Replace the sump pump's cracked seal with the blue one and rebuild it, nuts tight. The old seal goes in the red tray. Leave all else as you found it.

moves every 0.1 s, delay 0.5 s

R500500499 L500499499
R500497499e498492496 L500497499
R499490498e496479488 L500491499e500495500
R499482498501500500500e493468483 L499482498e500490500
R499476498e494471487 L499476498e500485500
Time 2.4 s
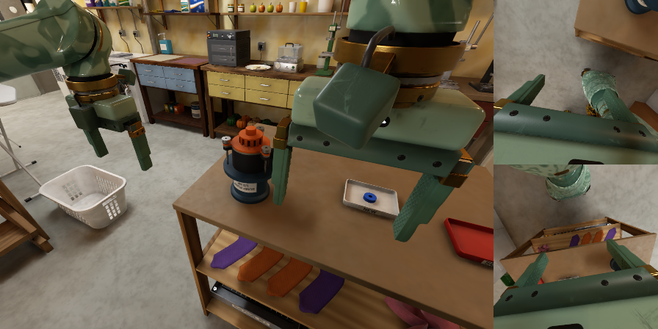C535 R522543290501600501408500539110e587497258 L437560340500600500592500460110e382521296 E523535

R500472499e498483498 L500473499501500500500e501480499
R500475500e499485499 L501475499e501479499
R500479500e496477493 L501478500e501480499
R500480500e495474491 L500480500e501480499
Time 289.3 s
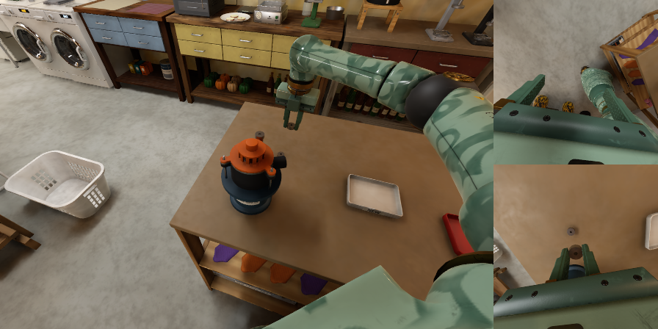C548 R533605385501600501595500468024e579548328 L372556274500600499592500538110e366520205 E477548

R457477461499458500500
R457481460499455500500
R458486461499453500500
R461494465499451500500
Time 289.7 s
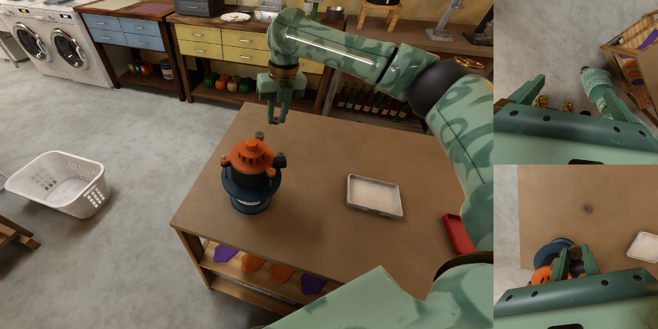C548 R518590371501600501597499523024e578542329 L372556274500600499592500538110e366520205 E477548

R466501470499450500500
R475507477500453500500
R484511484500460501500
R492510491499472501500
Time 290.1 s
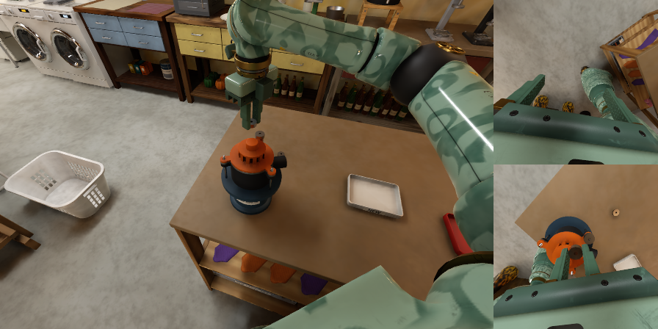C548 R500580355501600501564499577024e569538332 L372556274500600499592500538110e366520205 E477548

R497507497499484500500
R500503499500493500500
hold
hold
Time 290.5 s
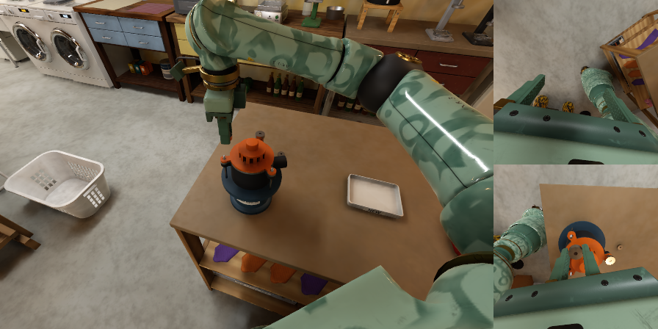C548 R487581344501600501499499600024e557542333 L372556274500600499592500538110e367520205 E477548

R500500500
R500500500500500500500
R500503500500497500500
R500506500500495500500
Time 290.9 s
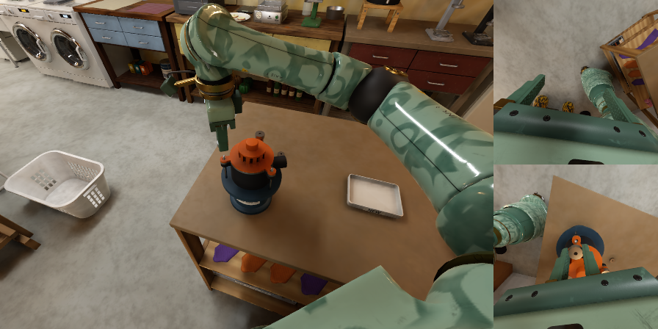C548 R485584342501600500477500597024e555547332 L372556274500600499592500538110e366520205 E477548

R499511500500493500500
R499515500501492500500
R500515499500494500500
R500512499
R500508500
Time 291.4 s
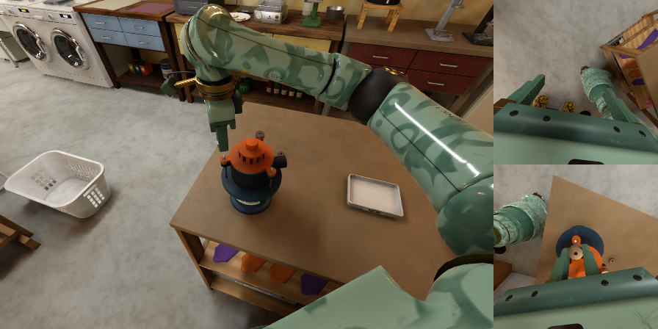C548 R485585342501600500476500597024e555548332 L372556274500600499592500538110e366520205 E477548

R500505500
hold
hold
R500499500501500500500
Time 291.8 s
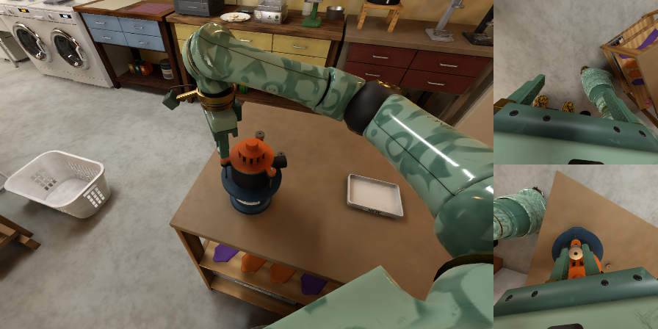C548 R485590342501600500467500594024e554553331 L372556274500600499592500538110e366520205 E477548

hold
R500500500
R500502500
R500505500500504500500
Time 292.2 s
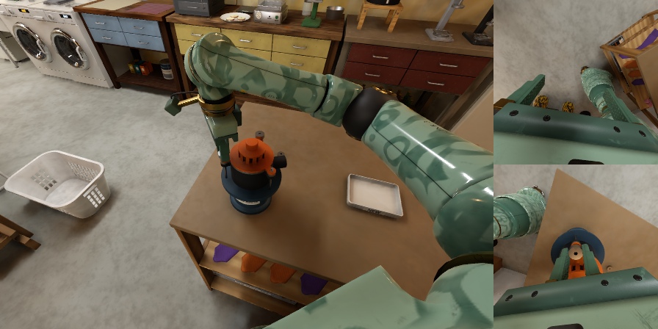C548 R485593342501600500466501594024e554555331 L372556274500600500592500538110e366520205 E477548

R500504500500520500500
R500502500500539500500
R500502500500552500500
R500502500500558500500e503488502
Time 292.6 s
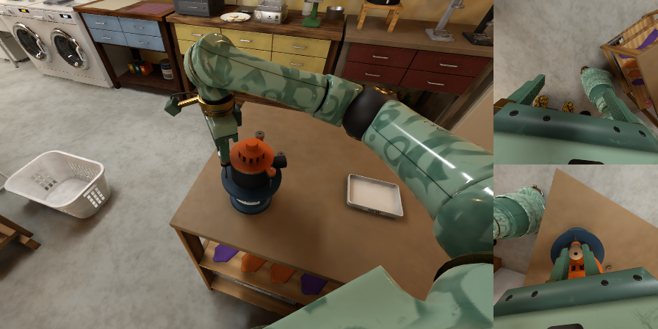C548 R485593342501600501466500594024e554555331 L372556274500600499592500538110e366520205 E477548

R500502500500560500500
R500502500500561500500
R500502500500561500500
R500502499500561500500
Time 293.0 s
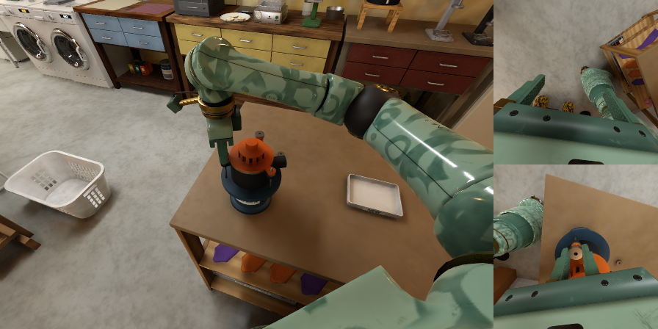C548 R485594342501600500486500599023e555553332 L372555274500600500592500538110e366520206 E477548

R500502499500561500500
R500502499500561499500
R500502499500561499500
R499502499500561500500
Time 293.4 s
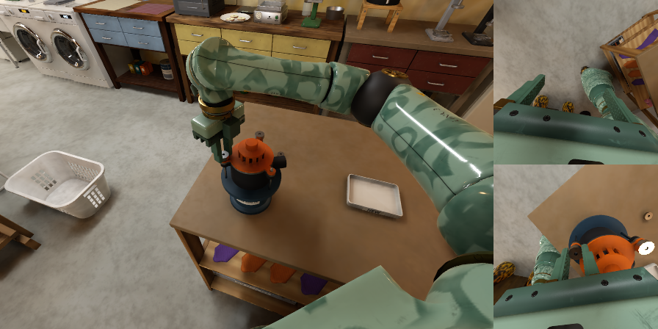C548 R485594343501600500572499569023e556547333 L372556274500600500592500538110e366520206 E477548

R499502499500561500500
R499502499500561500500
R499502499500561500500
R499502499500561500500
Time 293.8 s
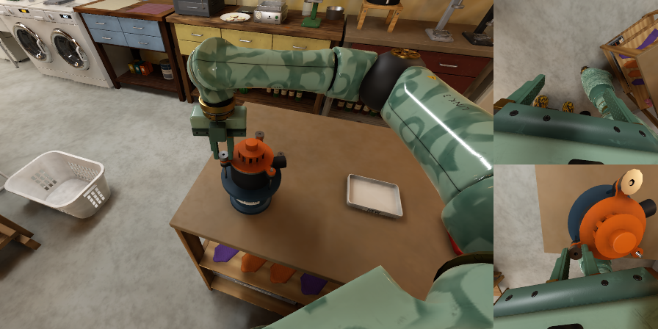C548 R485595343501600501599499487023e557540333 L372556274500600499592500538110e366520205 E477548

R498502500500561500500
R498501500500561500500
R498501500500561500500
R498501500500561500500
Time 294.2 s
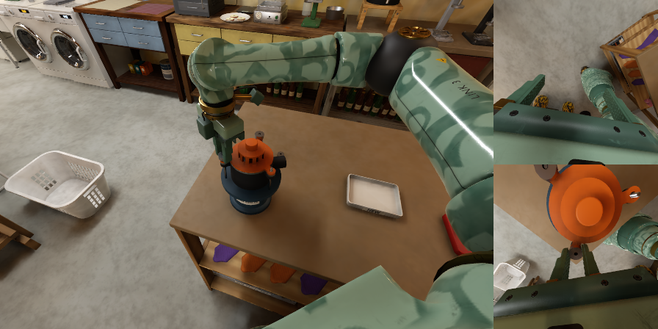C548 R485595343501600501552500415023e557533333 L372556274500600500592500538110e366520205 E477548

R498501500500561500500
R498501500500560500500
R498501501500555500500
R498501501500546500500
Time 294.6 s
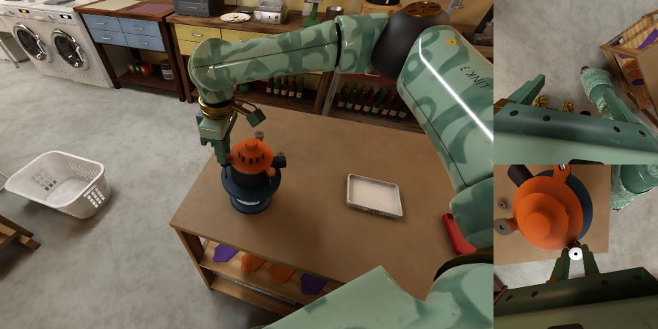C548 R485595343501600501466501406023e555526332 L372556274500600500592500538110e366520206 E477548

R499501501500528500500
hold
R499501501500502500500
hold
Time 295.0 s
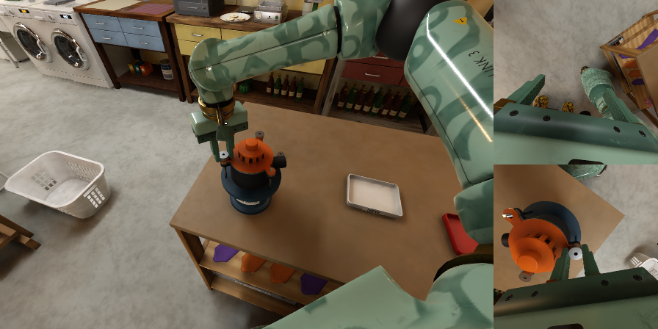C548 R485595342501600500406501467023e553518331 L372556274500600500592500538110e366520206 E477548

hold
R499501501500500500511
hold
hold
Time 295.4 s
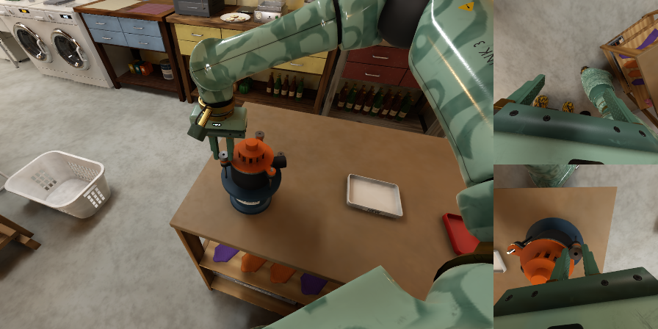C548 R485595342501600500401501510023e552515330 L372556274500600500592500538110e366520206 E477548

hold
R500500499500496500500
R500500499500481501500
R500500499500463501500
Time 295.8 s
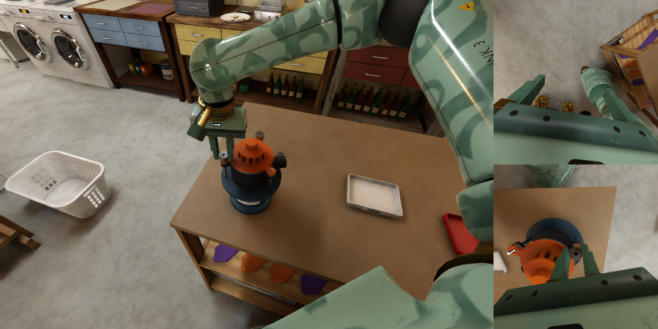C548 R485595342501600500401501511025e552514330 L372556274500600500592500538110e366520206 E477548

R501499500500450500500
R501500500500443500500
R501500499500440500500
R501500499501439500500
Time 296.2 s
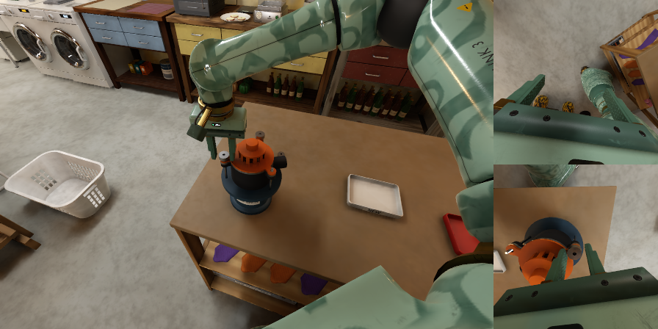C548 R485595342501600500401501511034e552515330 L372556274500600499592500538110e366520205 E477548

R501500500500439500500
R500500500500439500500
R500500500500439500500
R500500499500439500500
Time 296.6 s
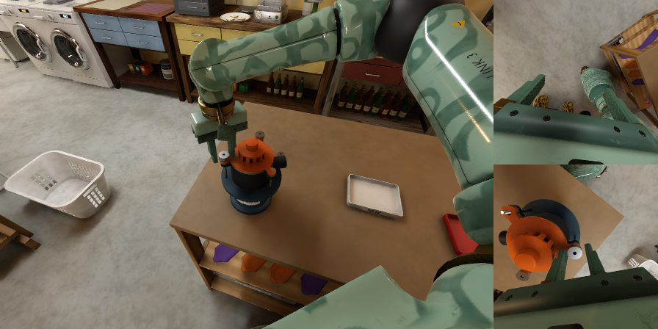C548 R485595342501600500411501455034e554521331 L372556274500600499592500538110e366520205 E477548

R501500499500439500500
R501500500500439500500
R501500500500439500500
R500499499500439501500
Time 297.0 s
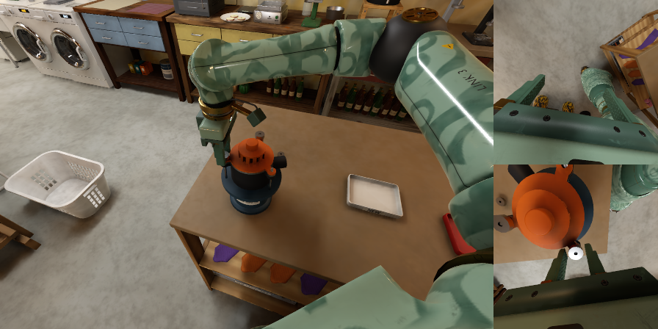C548 R485595342501600500491500400034e556529333 L372556274500600500592500538110e366520205 E477548

R500499499500439501500
R501500500500439500500
R500500500500439500500
R500500499500439500500
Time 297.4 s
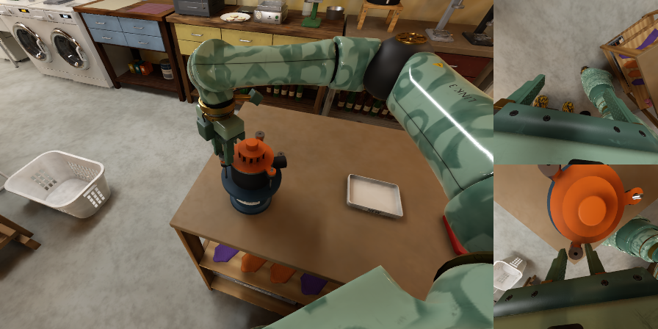C548 R485595342501600500572499431034e557536333 L372556274500600500592500538110e366520205 E477548

R500500499500440500500
R501500499500439500500
R501500500500439500500
R500500500500440500500
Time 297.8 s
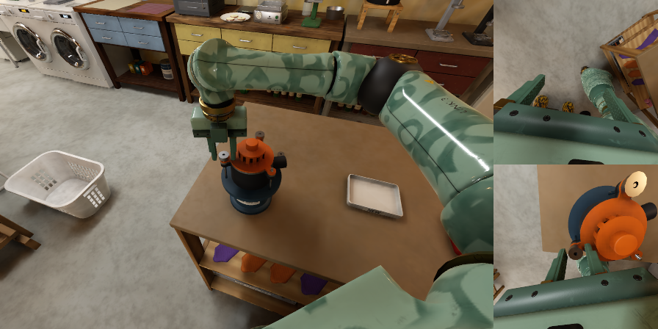C548 R485595342501600500599499514034e557543333 L372556274500600500592500538110e366520205 E477548

R500500499500445500500
R500500499500454500478
R500500500500473500500
R500500500500490500500
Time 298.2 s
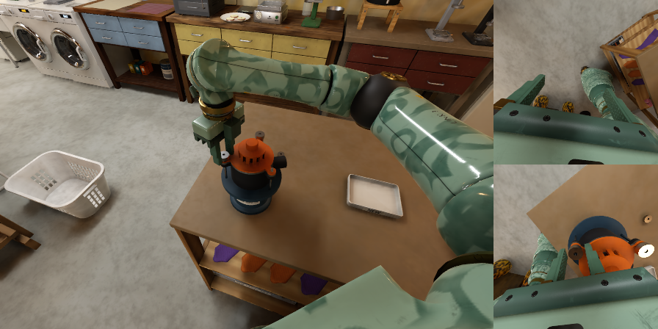C548 R485595342501600500551499586034e556550332 L372556274500600499592500538110e366520205 E477548

hold
R500500500500503500500
R500500499500519500500
R500500499500537500500
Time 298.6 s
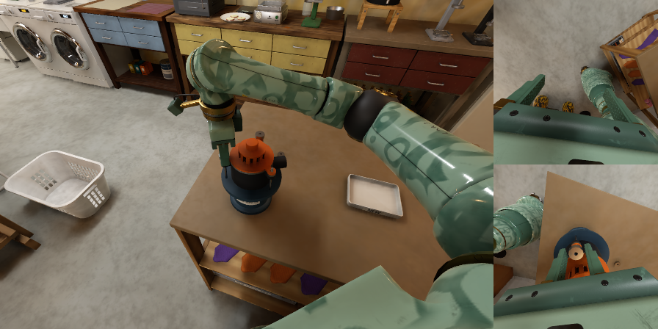C548 R485595342501600501474500597025e555556331 L372556274500600499592500538110e366520205 E477548

R500500499500551500500
R500499500500558500500
R500499500500560500500
R500499500500561500500
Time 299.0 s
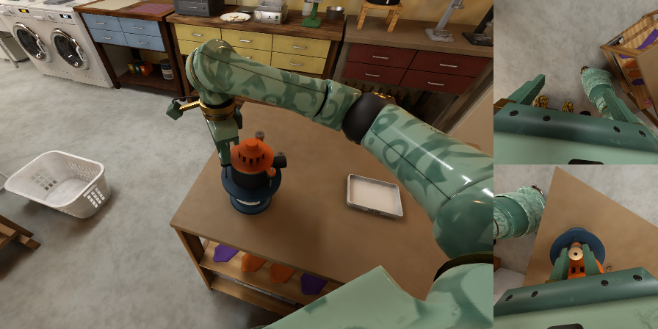C548 R485595342501600501467500594025e554557331 L372556274500600500592500538110e366520205 E477548

R500499500500561500500e502486502
R500499500501561500500
R500499500501561500500
R500499500500561500500
